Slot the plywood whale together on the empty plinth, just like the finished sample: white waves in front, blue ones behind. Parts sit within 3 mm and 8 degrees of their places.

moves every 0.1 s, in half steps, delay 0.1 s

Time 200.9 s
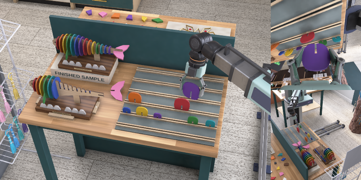C545 R546813558486596476585499447076e570760552

R354470523500540500500
R354478521500538502500
R352480520500538502500
R354482521500540502500
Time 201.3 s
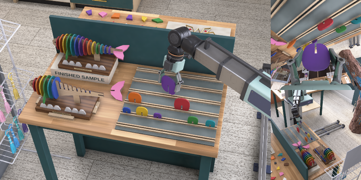C545 R522808562482596480571499429076e550756555

R354484523500540500500
R354484523500540500500
R354484521500538500500
R354484521501538502500
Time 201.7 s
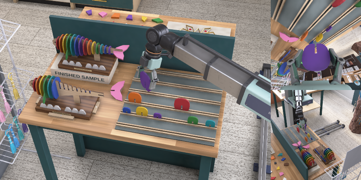C545 R498805565478596484553499415076e530753558

R354484521501538502500
R354484523501540502500
R352484522500540500500
R354484523500540500500
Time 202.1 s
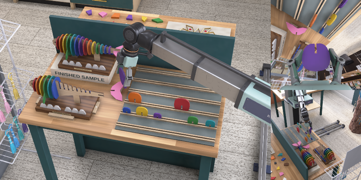C545 R474803569474596490533499406076e509751559

R352484520500538500500
R354484521500538502500
R354484521500538502500
R354486523500540502500
